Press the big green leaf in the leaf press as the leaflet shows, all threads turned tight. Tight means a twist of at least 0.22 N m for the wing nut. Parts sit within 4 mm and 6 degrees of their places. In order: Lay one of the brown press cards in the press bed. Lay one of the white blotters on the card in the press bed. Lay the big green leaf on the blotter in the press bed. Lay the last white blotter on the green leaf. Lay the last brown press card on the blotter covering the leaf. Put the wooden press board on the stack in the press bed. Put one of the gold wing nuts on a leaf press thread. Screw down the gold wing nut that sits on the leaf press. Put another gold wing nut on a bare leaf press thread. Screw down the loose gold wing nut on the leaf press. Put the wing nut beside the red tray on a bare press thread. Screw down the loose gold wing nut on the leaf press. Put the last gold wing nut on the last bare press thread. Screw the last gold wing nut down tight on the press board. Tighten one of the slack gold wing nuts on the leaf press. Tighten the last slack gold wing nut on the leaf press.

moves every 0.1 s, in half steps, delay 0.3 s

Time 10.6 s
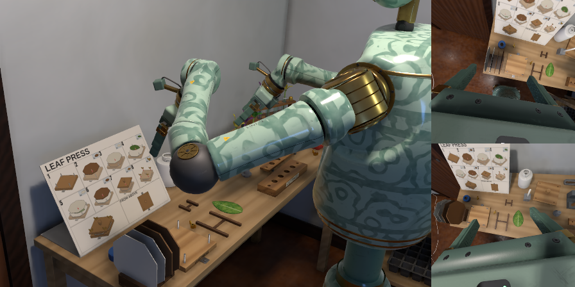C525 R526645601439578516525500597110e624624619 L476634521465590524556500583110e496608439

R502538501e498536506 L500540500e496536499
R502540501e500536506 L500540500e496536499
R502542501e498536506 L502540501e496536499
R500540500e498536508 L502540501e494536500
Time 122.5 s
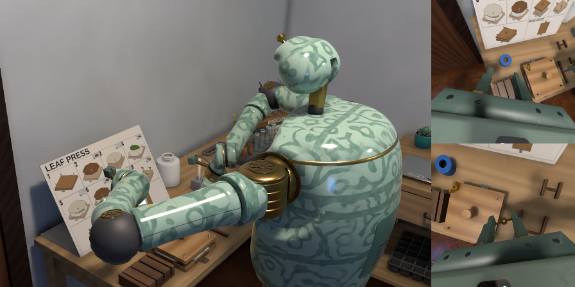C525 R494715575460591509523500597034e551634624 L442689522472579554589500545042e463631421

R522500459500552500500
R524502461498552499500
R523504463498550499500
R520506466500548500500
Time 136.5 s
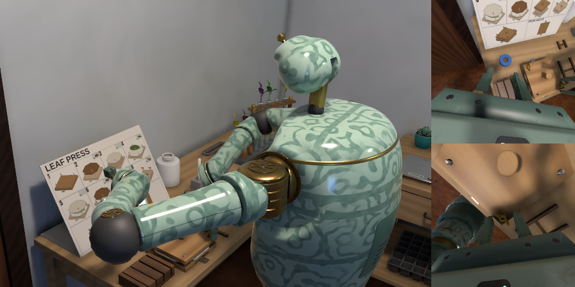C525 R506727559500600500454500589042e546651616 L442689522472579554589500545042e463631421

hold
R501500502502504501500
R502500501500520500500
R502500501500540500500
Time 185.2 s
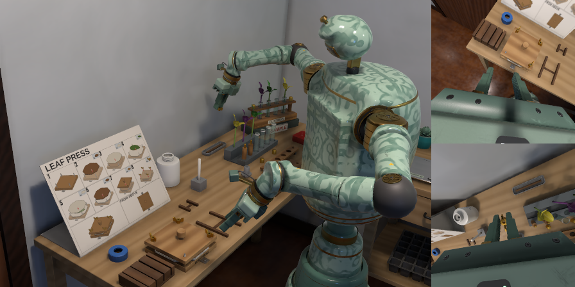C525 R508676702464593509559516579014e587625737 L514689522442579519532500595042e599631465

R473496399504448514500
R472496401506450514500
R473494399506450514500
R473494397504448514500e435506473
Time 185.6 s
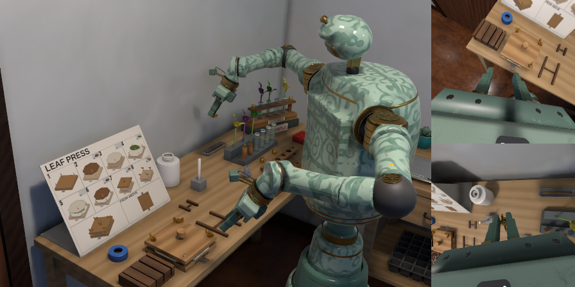C525 R502676680454589497523516596014e575628734 L514689522442579519532500595042e599631465

R474498401504448514500
R476506410506450514500
R481522420506450514500
R486546440507452512500
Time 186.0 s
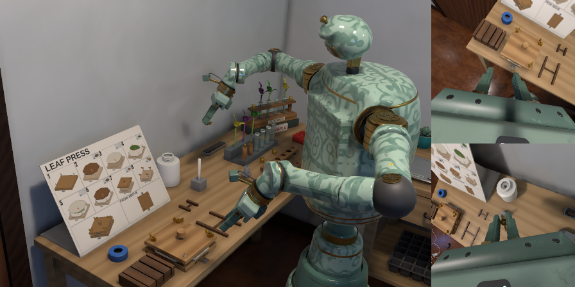C525 R496675658449584482484511598014e561630729 L514689522442579519532500595042e599631465

R493564460505454512500
R496558478504466509500
R498540491502478507500
R501520498501488502500
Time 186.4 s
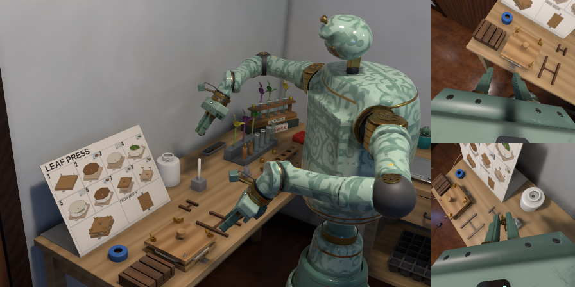C525 R492682642451581468449503586014e553635724 L514689522442579519532500595042e599631465

hold
hold
R500500500
R500500500
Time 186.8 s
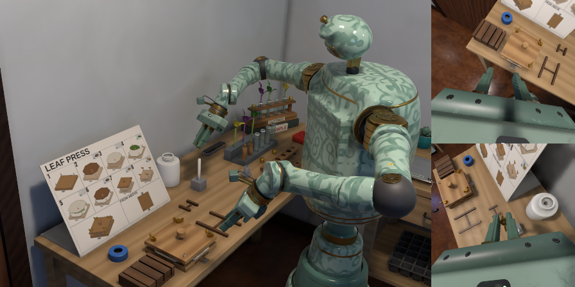C525 R492689640453579461437500577014e554637724 L514689522442579519532500595042e599631465

hold
hold
B500502498
B501507494
B503514487
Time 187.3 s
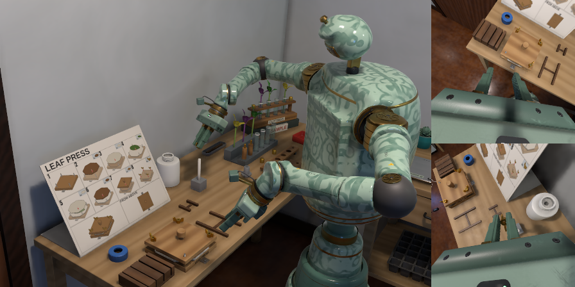C525 R492689640453579461437500577014e553637724 L514689522442579519532500595042e599631465

B504521480
B505529472
B507535466
B508542460
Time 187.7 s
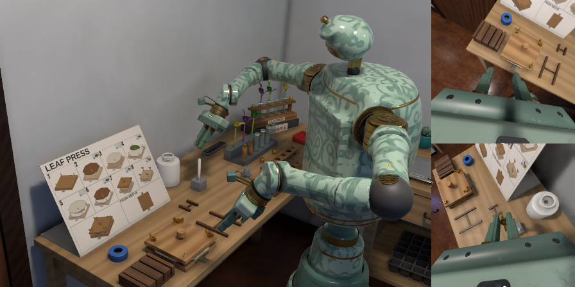C525 R493689639451579463440500580014e558637721 L511689520443579521535500594042e594631460

B509548455
B511552450
B512556446
B513559443
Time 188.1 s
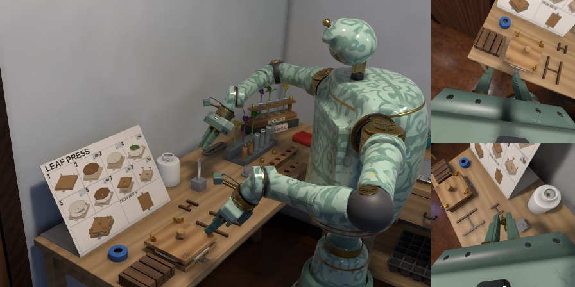C525 R498689636447579469449500586014e572637709 L502689516446579528546500589042e578631446

B514563441
B514564439
B514564438
B514564438
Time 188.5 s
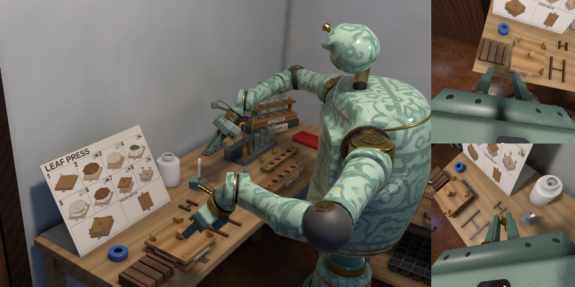C525 R504689630443579478464500593014e589637690 L487689511451579537560500580042e550631430

B514564440
B513563440
B513560442
B512556447
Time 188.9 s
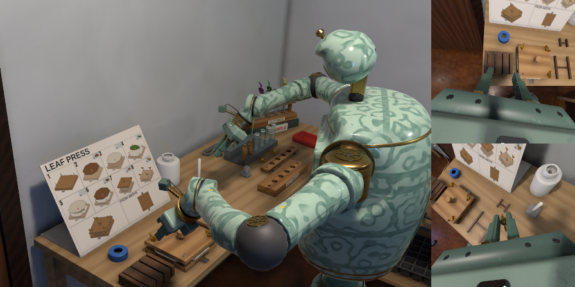C525 R509689623440579489482500598014e603637666 L471689509459579545574500568042e518631417

B511553450
B509547455
B508542460
B507536466
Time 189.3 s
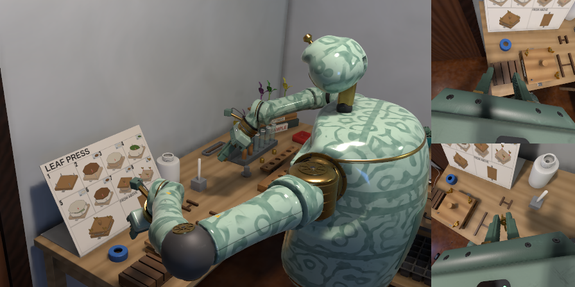C525 R512689616439579499498500600014e612637643 L456689509467579551584500555042e488631411

B506529472
B504522479
B502514486
B501507493
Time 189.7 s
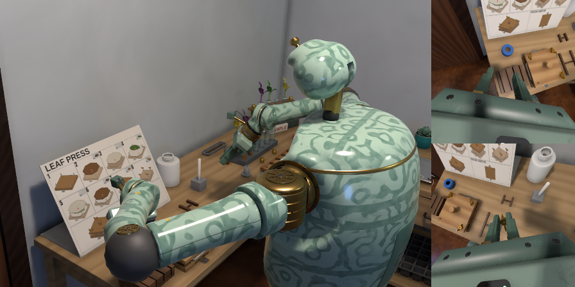C525 R513689611439579506509500600014e616637628 L446689511472579554589500546042e468631410

hold
hold
hold
hold
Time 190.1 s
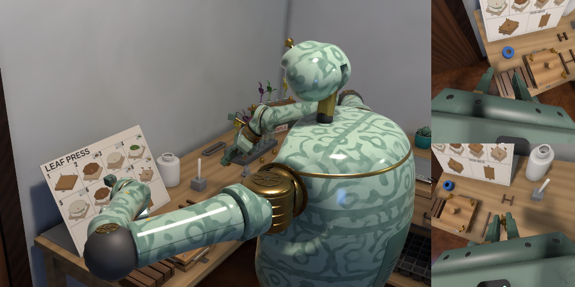C525 R514689610439579507512500599014e617637624 L444689512474579555590500543042e463631410

R496504486501496498500
R490510470502492494500
R481522443503484488500
R473530420505476483500
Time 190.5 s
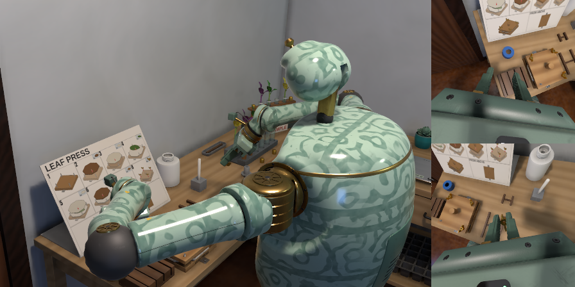C525 R514689609440580507511500599014e616637624 L444689512474579555590500543042e463631410

R468534408505472481500
R469534406505472483500
R470534408505472483500
R470534408505472481500
